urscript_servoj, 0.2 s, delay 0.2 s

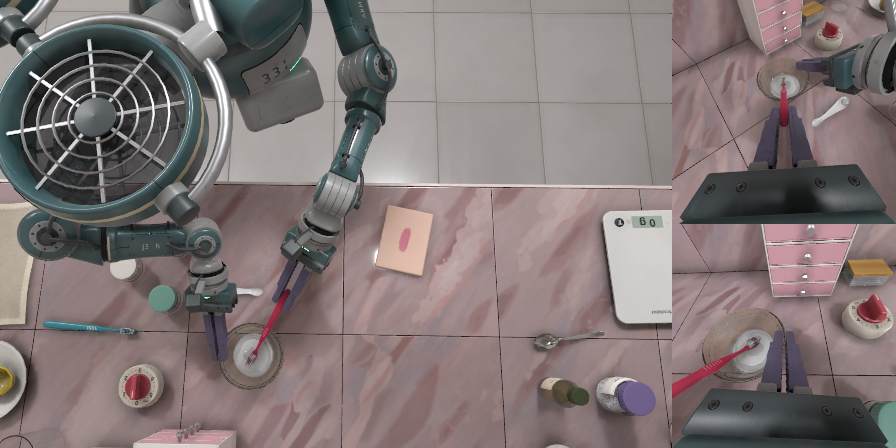R joints 39 74 -74 123 4 -83 -63, 363 -398 49, 61 -55 -57, -73 -68 -12, 4. L joints 61 -15 -66 57 63 -50 162, 379 -245 98, 18 -74 -65, -97 -23 0, 13. Torso joints 571. Camera 513 -226 1012, -18 15 -97, 70 72 -2
servoj([0.6765, 1.2830, -1.2834, 2.1497, 0.0674, -1.4511, -1.0959]) # right
rq_move(241) # right
servoj([1.0678, -0.2683, -1.1578, 0.9905, 1.0959, -0.8666, 2.8340]) # left
rq_move(215) # left
set_torso([0.571])

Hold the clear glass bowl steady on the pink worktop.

servoj([0.6775, 1.2814, -1.2836, 2.1482, 0.0692, -1.4530, -1.0992]) # right
rq_move(255) # right
servoj([0.9794, -0.2480, -1.1412, 0.9815, 1.1203, -0.7401, 2.7248]) # left
rq_move(230) # left
